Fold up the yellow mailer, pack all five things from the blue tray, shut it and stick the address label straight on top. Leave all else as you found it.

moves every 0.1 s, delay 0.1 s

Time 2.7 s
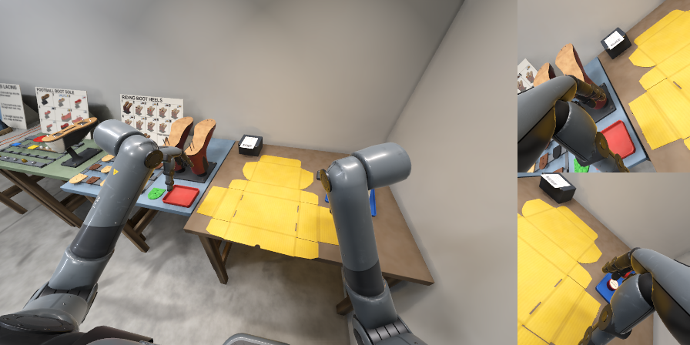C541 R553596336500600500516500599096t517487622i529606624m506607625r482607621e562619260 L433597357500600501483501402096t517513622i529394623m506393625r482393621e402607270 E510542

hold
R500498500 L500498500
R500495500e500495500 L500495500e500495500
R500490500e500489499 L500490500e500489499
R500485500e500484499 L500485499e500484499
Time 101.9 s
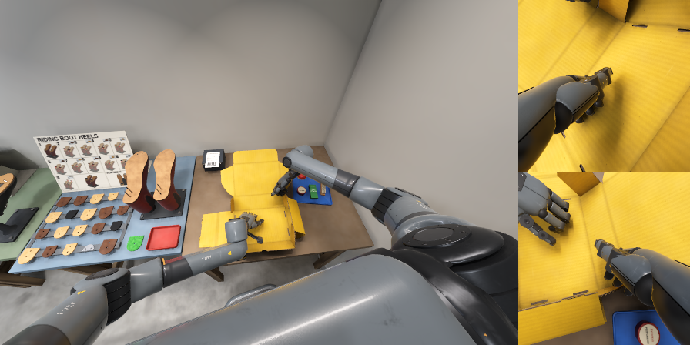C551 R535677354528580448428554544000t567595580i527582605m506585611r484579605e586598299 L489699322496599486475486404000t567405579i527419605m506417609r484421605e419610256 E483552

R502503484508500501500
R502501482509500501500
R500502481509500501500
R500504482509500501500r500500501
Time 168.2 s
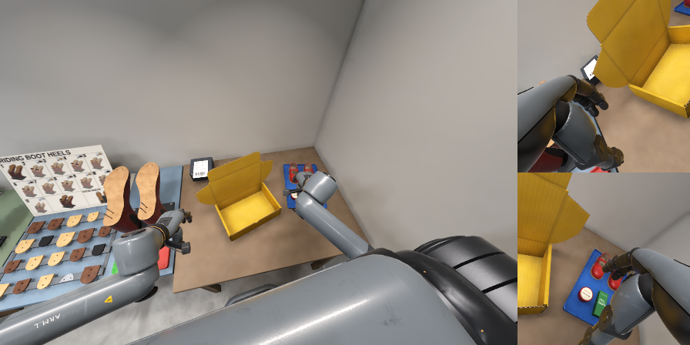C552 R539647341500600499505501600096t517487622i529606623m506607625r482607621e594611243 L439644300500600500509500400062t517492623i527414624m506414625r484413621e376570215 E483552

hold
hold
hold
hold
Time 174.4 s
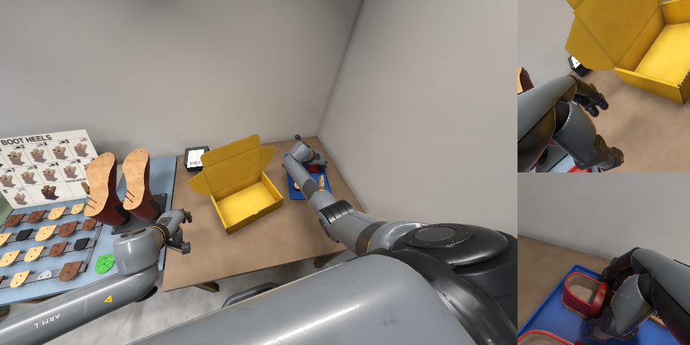C552 R571670403502593537600496504056t517509624i527581625m506581624r484581621e554610296 L438643301500600500509500400062t517492623i527414624m506414625r484413621e375570218 E483552

Rt500499500i500501500m500495500r500495500
Ri500501500m500495500r500495500
Rt500502500i500498500m500500499r500495500
Rt500511499i500494499m500500499r500499500
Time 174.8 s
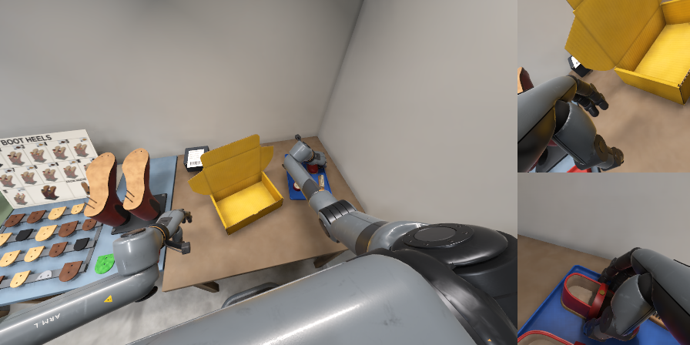C552 R571670403502593537600496504053t517508624i527580625m506575625r485575621e554610296 L438643301500600500509500400062t517492623i527414624m506414625r484413621e375570218 E483552

Rt500518499i499491499m500499500r500499499
Ri499491499m500496500r500496499
R500498500t501517498i499490499m500494499r500496499
R500493500
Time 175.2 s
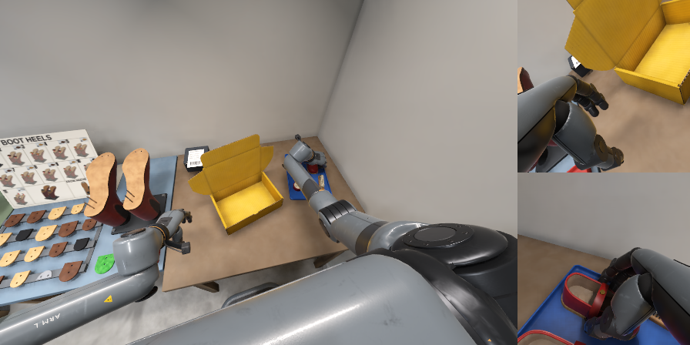C552 R571670403502593537600496504050t517511624i526578625m506576624r485576621e554610296 L438643301500600500509500400062t517492623i527414624m506414625r484413621e375570218 E483552

R500485500
R500475500
R501467499
R501462499
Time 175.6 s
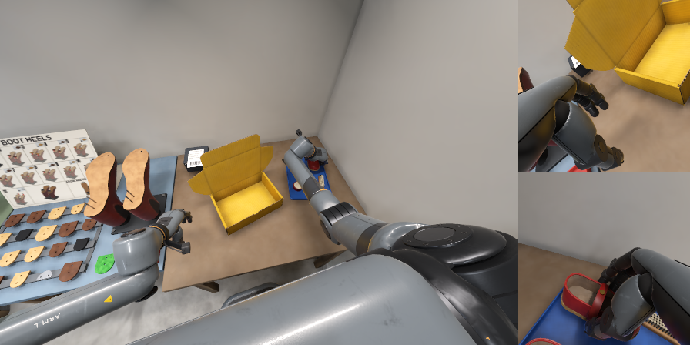C552 R571660403502593537600496504049t517510624i526577625m506575624r485575621e555612295 L438643301500600500509500400062t517492623i527414624m506414625r484413621e375570218 E483552

R500469500
Re504498501
R500497501
hold
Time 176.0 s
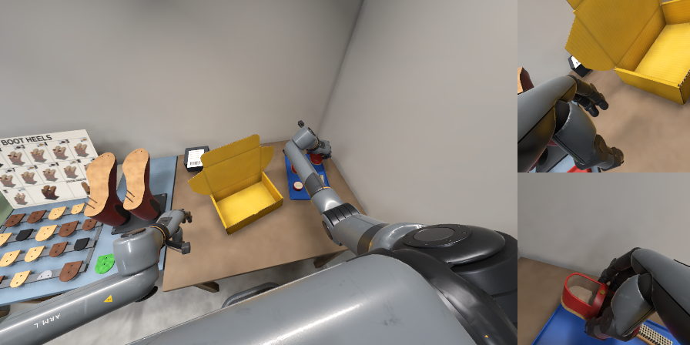C552 R571652403502593537600496504049t517510624i526577625m506575624r485575621e557611295 L438643301500600500509500400062t517492623i527414624m506414625r484413621e375570218 E483552

hold
R489497474500495501500
R478494449500490503500
R474493440500488504500e512525440
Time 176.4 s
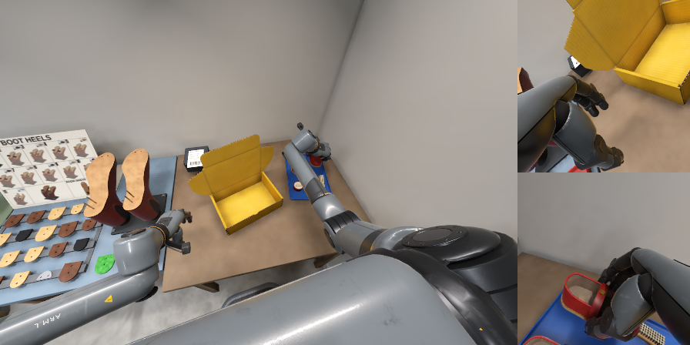C552 R567651395499593537600497509049t517510624i526577625m506575624r485575621e557614290 L438644301500600500509500400062t517492623i527414624m506414625r484413621e375570217 E483552

R471493443499488504500e518515448
R466496448498487504500e513510453
R463497454498487504500e510506459
R459498459498488504500e513502468
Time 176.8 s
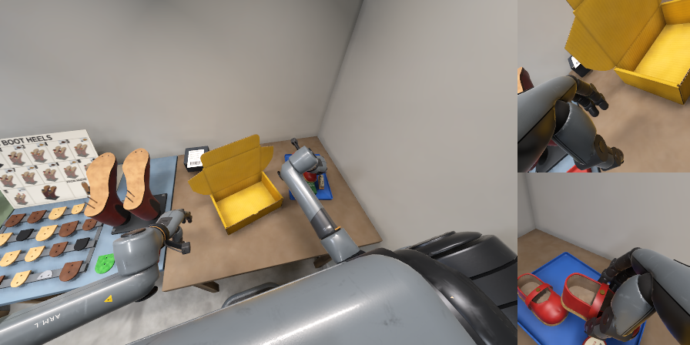C552 R551648370486593535595504529049t517510624i526577625m506575624r485575621e564622262 L438643301500600500509500400062t517492623i527414624m506414625r484413621e375570218 E483552

R456499463499488504500e509500475
R452500467498487504500e500501479
R449500470498487504500e494502484
R447500473498487504500e498501493
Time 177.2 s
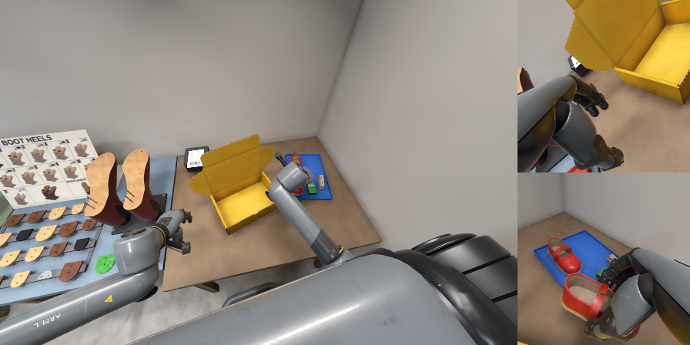C552 R534648357476592530589509544049t517510624i526577625m506575624r485575621e566623255 L438643301500600500509500400062t517492623i527414624m506414625r484413621e375570218 E483552

R445500473498488504500e501500501
R443500473498492502500e495501508
R442500475499496501500e488501514
R450501481e486501516
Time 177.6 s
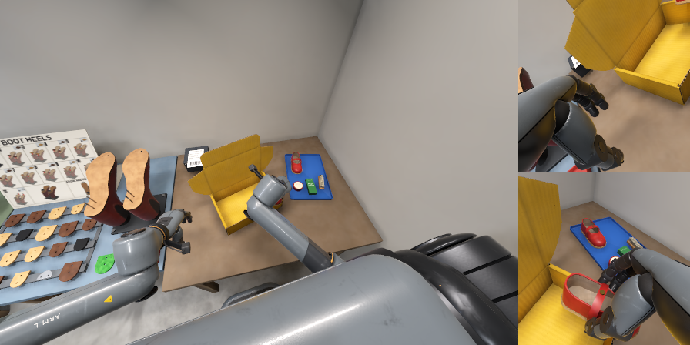C552 R506648343469592524581513557049t517510624i526577625m506575624r485575621e563623256 L438643301500600500509500400062t517492623i527414624m506414625r484413621e375570218 E483552

R460500486e488500519
R465500489e486500516
R465501490e479501510
R459501491e470501508
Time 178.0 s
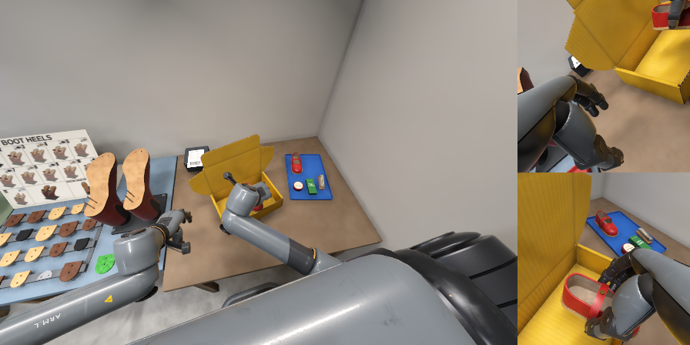C552 R489648338469592524581513557049t517510624i526577625m506575624r485575621e555623262 L438643301500600500509500400062t517492623i527414624m506414625r484413621e375570218 E483552

R454503494e466499510
R461517502e472497510
R473532509e482497509
R487536508499499501500
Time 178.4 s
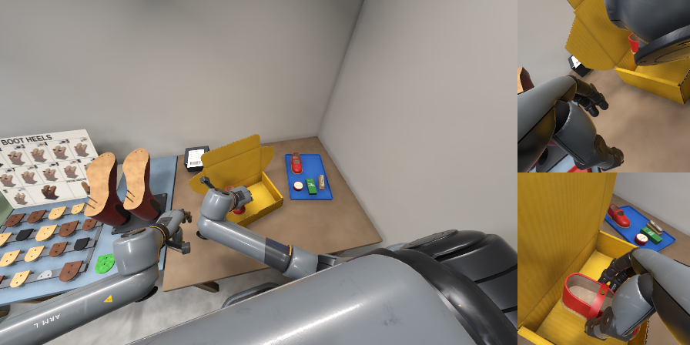C552 R473656338469592524581512557049t517510624i526577625m506575624r485575621e544622266 L438643301500600500509500400062t517492623i527414624m506414625r484413621e375570218 E483552

R497533503
R502526500
R501520499
R501513499
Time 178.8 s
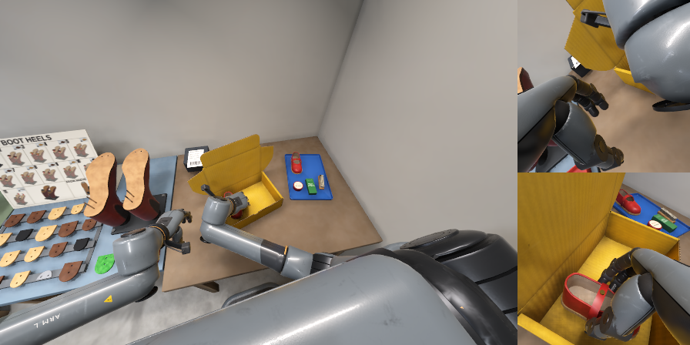C552 R472668339468592523581514557049t517510624i526577625m506575624r485575621e543622266 L438643301500600500509500400062t517492623i527414624m506414625r484413621e375570218 E483552

R500508500
hold
R500501500
hold
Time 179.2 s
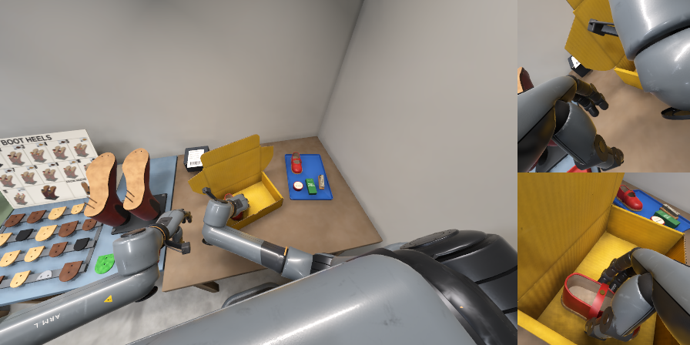C552 R472670339468592523581514557049t517510624i526577625m506575624r485575621e543623266 L438643301500600500509500400062t517492623i527414624m506414625r484413621e375570218 E483552

hold
R501500500t500509500i500495500m500497500r500499500
Rt500499500i500499500m500499500r500499500
R500499500i500501500m500501500r500501500
R500496500t500499500i500502500m500502500r500502500
R500488500t500499500i500503500m500503500r500503500
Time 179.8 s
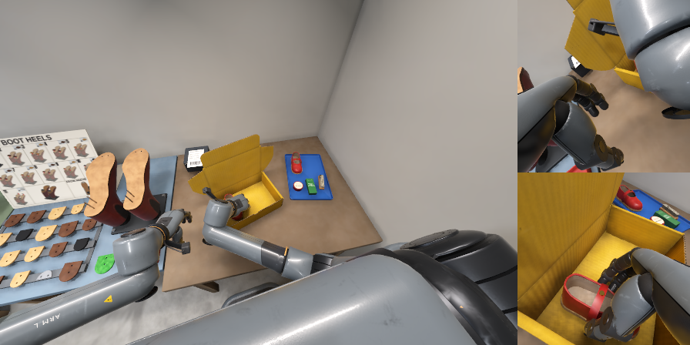C552 R472670339468592523581514557052t517508624i526578625m506575624r485575621e543623266 L438643301500600500509500400062t517492623i527414624m506414625r484413621e375570218 E483552

R500479500t500498500i500503500m500503500r500503500
R501469499t500499500i500504500m500506500r499506500e500499503
R504461497t500502500e502499503
R519461494t500503500e513502496
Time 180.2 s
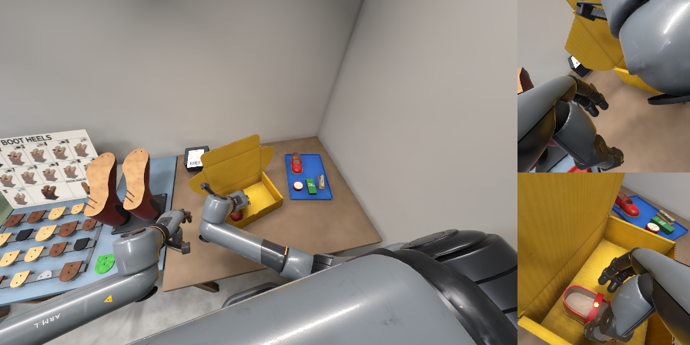C552 R472661338468592523581514557058t517507624i527581625m506580624r484580621e543623266 L438643301500600500509500400062t517492623i527414624m506414625r484413621e375570218 E483552

R535467493t500503500e524504490
R542481499e529503490
R541495507e528500493
R539502511t500501500e528499494
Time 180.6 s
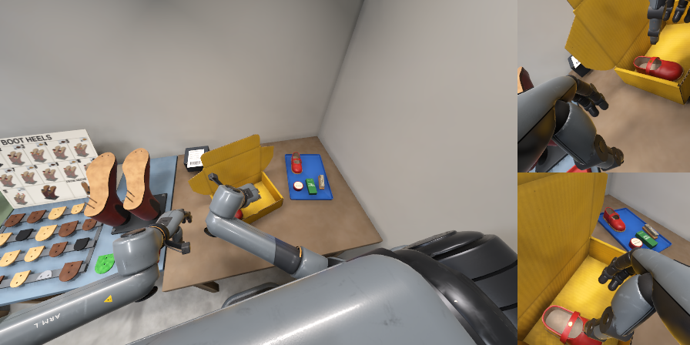C552 R487647337468592523581514557057t517509624i527583625m506583624r484583621e555623263 L438643301500600500509500400062t517492623i527414624m506414625r484413621e375570218 E483552

R539502513e527498494
R548502516e532496493
R556502519500499499500e537493492
R552501520500492497500e540490496
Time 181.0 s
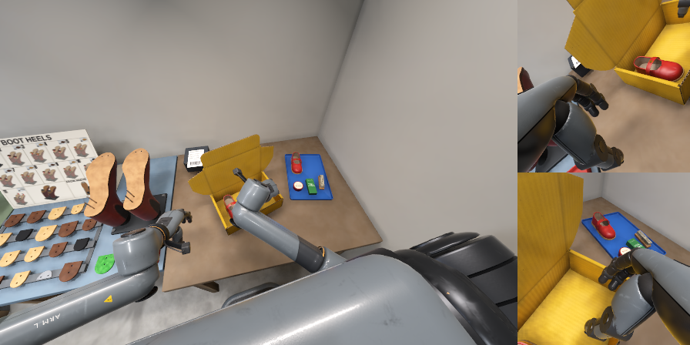C552 R506648344468592523581514557057t517510624i527583625m506583624r484583621e570622259 L438643301500600500509500400062t517492623i527414624m506414625r484413621e375570218 E483552

R541500518500485496500e538488501
R523499511499488497500
R507499504
hold
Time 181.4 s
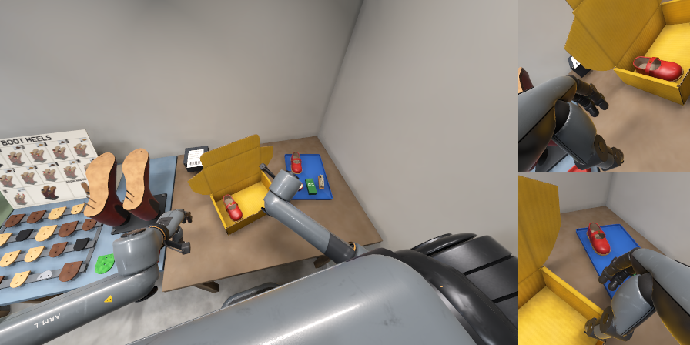C552 R520648349468593517571512569056t517510624i527583625m506583624r484583621e579618260 L438643301500600500509500400062t517492623i527414624m506414625r484413621e374570218 E483552

hold
hold
hold
Re495502495
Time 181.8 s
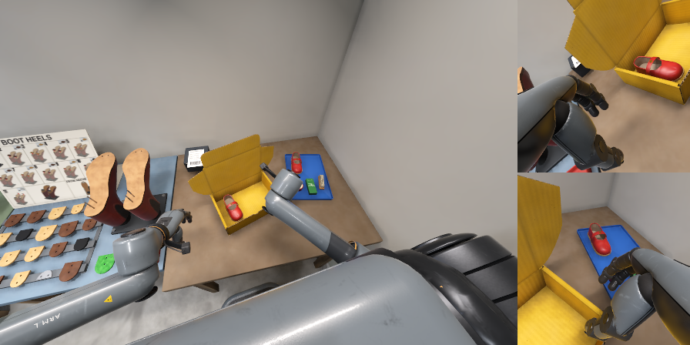C552 R521648350469593517571511569056t517510624i527583625m506583624r484583621e580618260 L438643301500600500509500400062t517492623i527414624m506414625r484413621e375570218 E483552

Re486506488
Re480508484
Re478508483
hold
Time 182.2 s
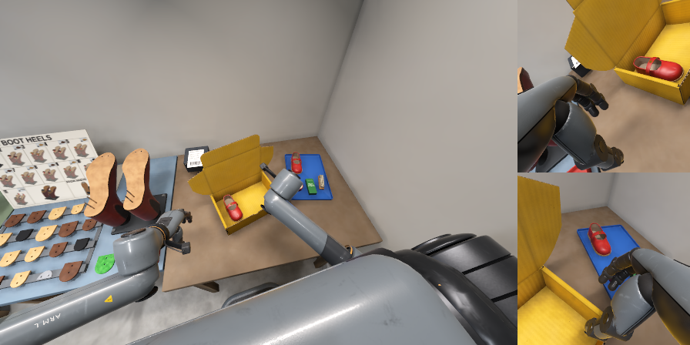C552 R520648350469593517571512569056t517510624i527583625m506583624r484583621e574620256 L438643301500600500509500400062t517492623i527414624m506414625r484413621e375570218 E483552

Re494502495
hold
hold
hold
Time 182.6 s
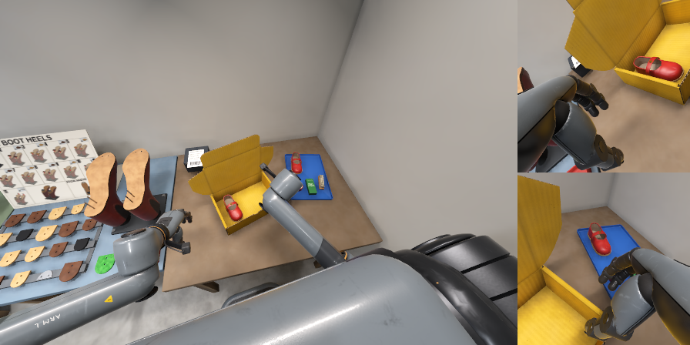C552 R520648350469593517571511569056t517510624i527583625m506583624r484583621e570622253 L438644301500600500509500400062t517492623i527414624m506414625r484413621e375570218 E483552

R512500507499486497500
R524500514498472494500
R528500516498468493500
R526500515498467492500
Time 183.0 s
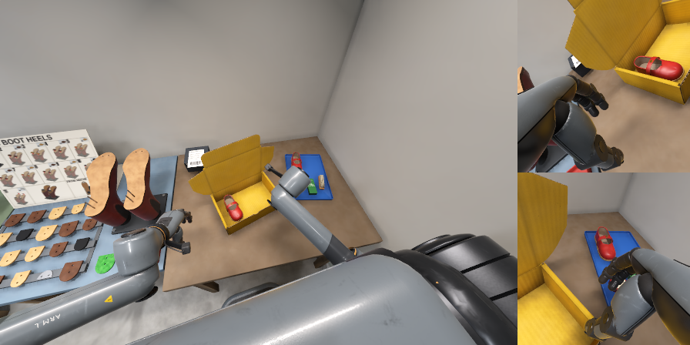C552 R527648353471596507551509585056t517510624i527583625m506583624r484583621e582617256 L438644301500600500509500400062t517492623i527414624m506414625r484413621e375570218 E483552

R522499514497467492500e540476520
R520498514498467492500
R520498514500468493500
R520499516501468493500
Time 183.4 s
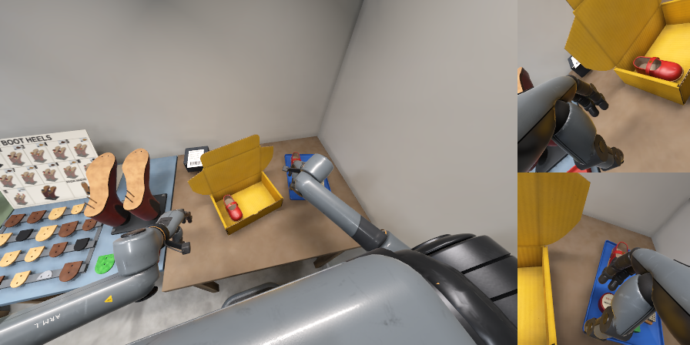C552 R537648359484598493505508600056t517510624i527583625m506583624r484583621e598606265 L438643301500600500509500400062t517492623i527414624m506414625r484413621e375570218 E483552

R518500519503468493500
R515500523505467494500
R510500527506467494500
R508500530506468494500
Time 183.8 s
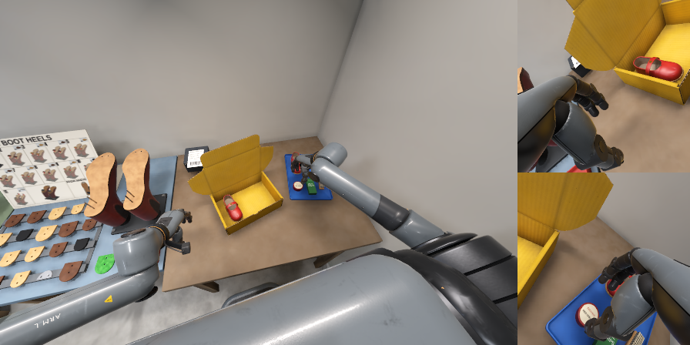C552 R544649368498600494457505590056t517510624i527583625m506583624r484583621e605595275 L438643301500600500509500400062t517492623i527414624m506414625r484413621e375570218 E483552

R507500532506468494500
R506500532505468494500
R506500532506468495500
R505500531506468495500
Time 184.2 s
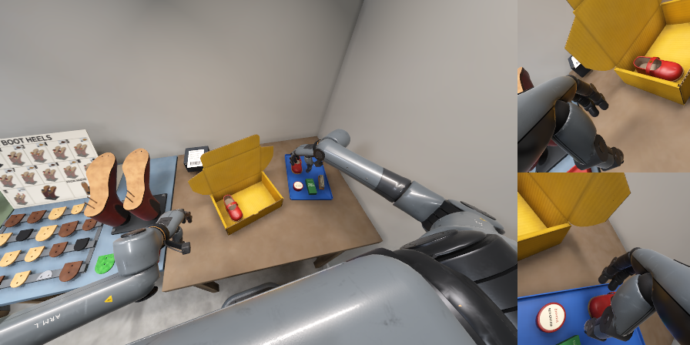C552 R547649380508600502424504564056t517510624i527583625m506583624r484583621e605588287 L438643301500600500509500400062t517492623i527414624m506414625r484413621e375570218 E483552

R505503530507467496500
R504506529508467499500
R503509530508467500500
R501510529508469500500
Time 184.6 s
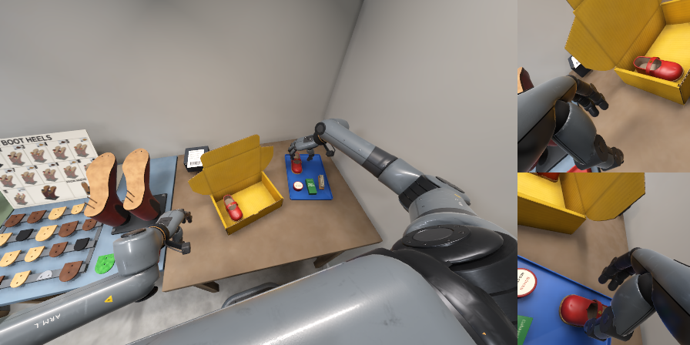C552 R550650396506598519401503515056t517510624i527583625m506583624r484583621e591586305 L438643301500600500509500400062t517492623i527414624m506414625r484413621e375570218 E483552

R500507518505481500500
R500502505502494499500
hold
hold
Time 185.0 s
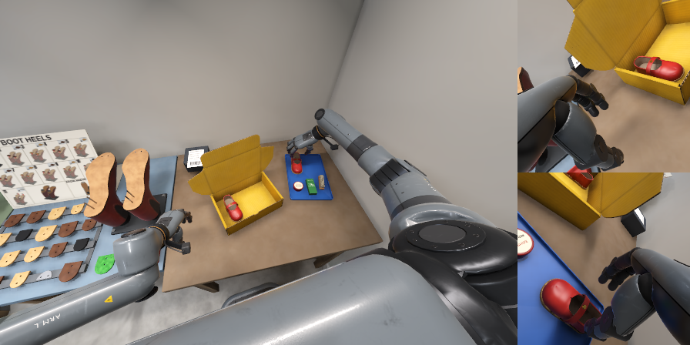C552 R549653402501597525400503492056t517510624i527583625m506583624r484583621e584585310 L438644301500600500509500400062t517492623i527414624m506414625r484413621e375570218 E483552

hold
R501501501
R500508501500503500500t500494500i501506500m500506500r499506500
R500519500500509500500t500493500i501507500m500508500r499507500
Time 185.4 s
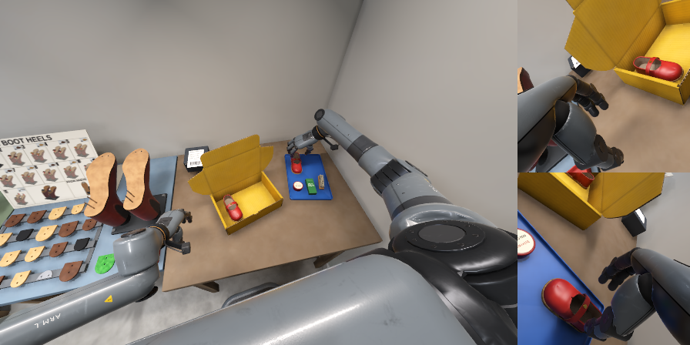C552 R549653403501597526400504492056t517510624i527583625m506583624r484583621e584585310 L438643301500600500509500400062t517492623i527414624m506414625r484413621e375570218 E483552

R501527499500510500500
R500529499r500503500
R500526500
R500521500
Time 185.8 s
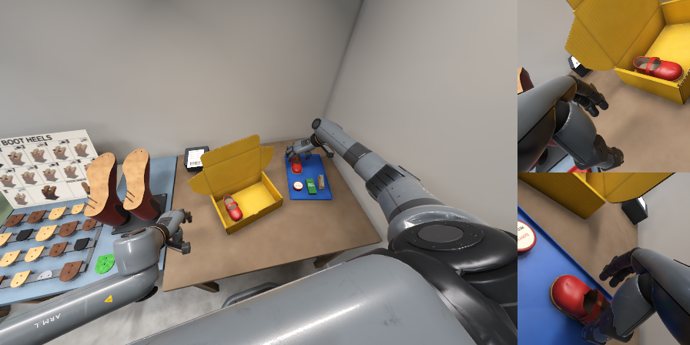C552 R549665403504597525400503502070t517503624i527590625m506591624r484590621e579589310 L438643301500600500509500400062t517492623i527414624m506414625r484413621e375570218 E483552

R500513500
R502507500
R503504499
R503503500
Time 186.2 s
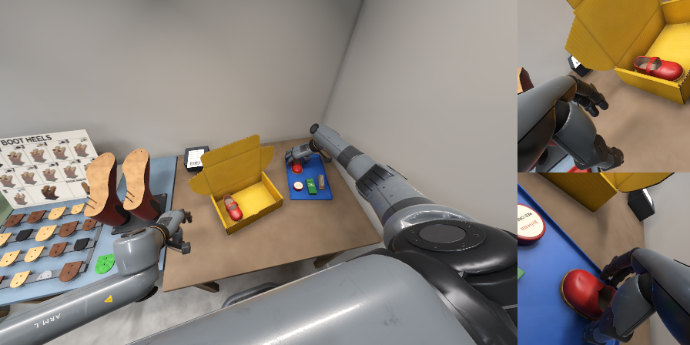C552 R550670403504597526400503502071t517503624i527590625m506591624r484591621e576590311 L438643301500600500509500400062t517492623i527414624m506414625r484413621e375570218 E483552

hold
R500501500
hold
hold
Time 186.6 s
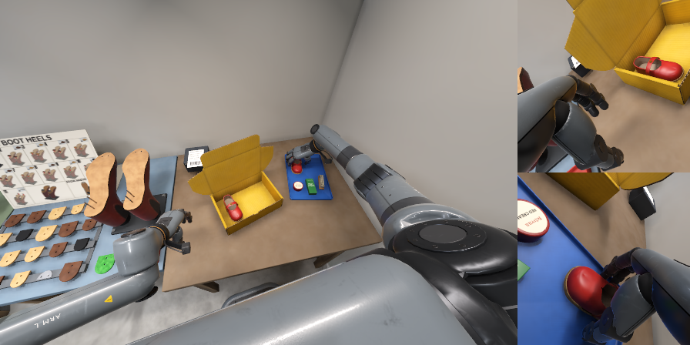C552 R551671402504597526400503502071t517503624i527590625m506591624r484591621e575590311 L438643301500600500509500400062t517492623i527414624m506414625r484413621e375570218 E483552

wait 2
Rt500503500i500499500m500497500r500497500
Rt500505500i500496500m500495500r500495500
Rt500505500m500495500
Rt500505500i500496500m500495500r500495500
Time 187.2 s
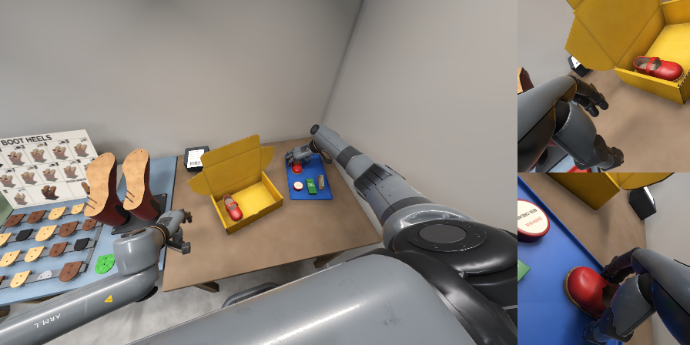C552 R551671402504597526400503502065t517506624i527588625m506587624r484587621e575590311 L438643301500600500509500400062t517492623i527414624m506414625r484413621e375570218 E483552

Rt500504500i500496500m500495500r500495500
Rt500504500i500496500m500495500r500495500
Rt500504500i500496500m500495500r500495500
Rt500504500i500496500m500495500r500495500
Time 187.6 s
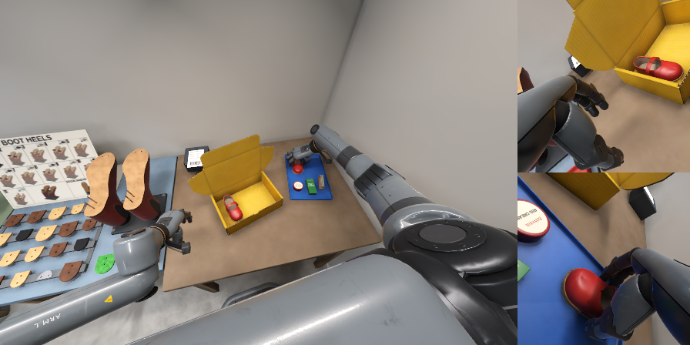C552 R551671402504597526400504502055t517511624i527583625m506582625r484581621e575590311 L438643301500600500509500400062t517492623i527414624m506414625r484413621e375570218 E483552

Rt500499500i500495500m500501500r500495500
Ri500495500m500501500r500495500
Rt500501500i500500499m500499500r500497500
Rt500508500i500498500m500497500
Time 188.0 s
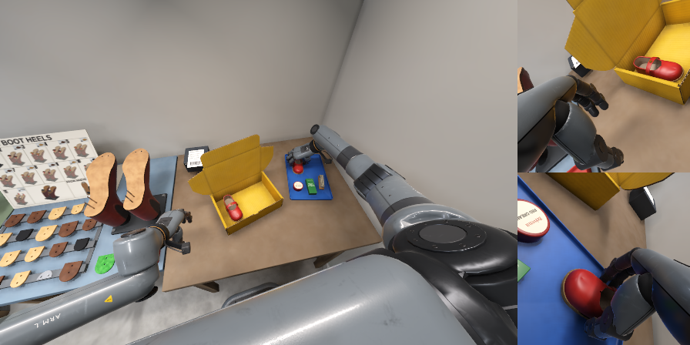C552 R551671402504597526400503502054t517510624i526579625m506582625r485576621e575590311 L438643301500600500509500400062t517492623i527414624m506414625r484413621e375570218 E483552

Rt500514499i500495499m500495499
Rt500517498i499492499m500495499r500497500
R500499500t500514498m500495499r500496499
R500495500t501515498i499491499m500492499
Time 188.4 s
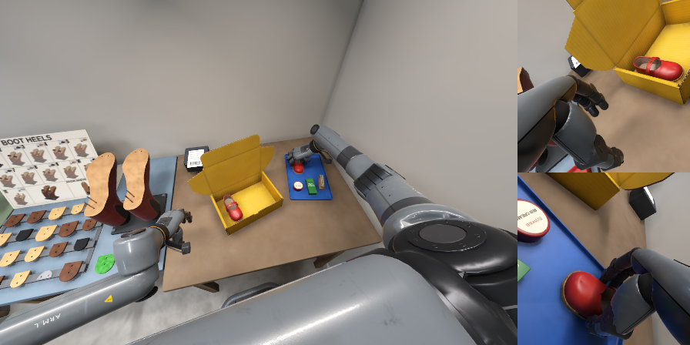C552 R551671402504597526400504502047t517515624i526577624m506580625r485575621e575590311 L438643301500600500509500400062t517492623i527414624m506414625r484413621e375570218 E483552

R500489500
R500479500t501516498
R500471500
R500464500
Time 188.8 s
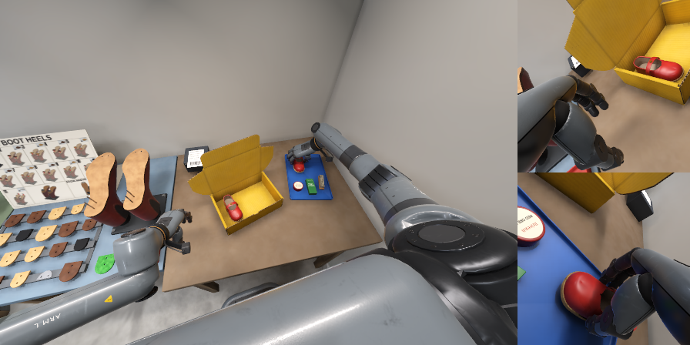C552 R551664402504597526400504502046t517514624i526576625m506579625r485574621e581589309 L438643301500600500509500400062t517492623i527414624m506414625r484413621e375570218 E483552

R500464499
R500476500
hold
R499500500
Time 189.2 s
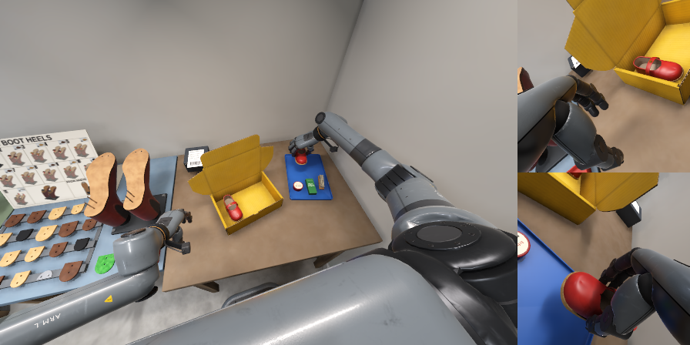C552 R551652403504597526400504502046t517514624i526576625m506579625r485574621e586586308 L438643301500600500509500400062t517492623i527414624m506414625r484413621e375570218 E483552

hold
R499498496
R497492474500496498500
R493487450501491497500e542495467
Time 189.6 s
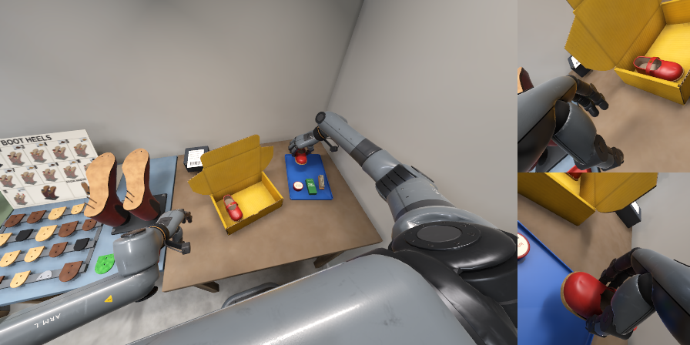C552 R550652402504597525400503502046t517514624i526576625m506579625r485574621e587586307 L438643301500600500509500400062t517492623i527414624m506414625r484413621e375570218 E483552

R491490435501488496500
R489496430500487496500
R484499433499487497500
R477500441500488497500
